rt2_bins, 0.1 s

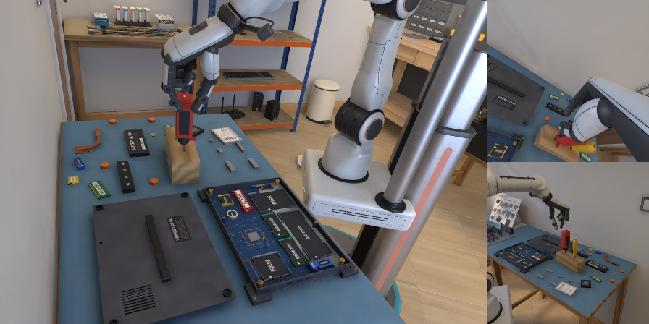R 530 307 1034, 4 -11 -99, 94 33 0, 4, tips 21 48 177, 22 85 178, 9 62 105, -14 57 94, -30 56 85. Base. Camera 361 1015 1345, 3 -85 -52, -99 -11 13

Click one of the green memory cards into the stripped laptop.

0 132 129 124 128 128 129 246 128 128 128 128 128 128 128 128 128 128 128 128 128 128 128 128 128 128
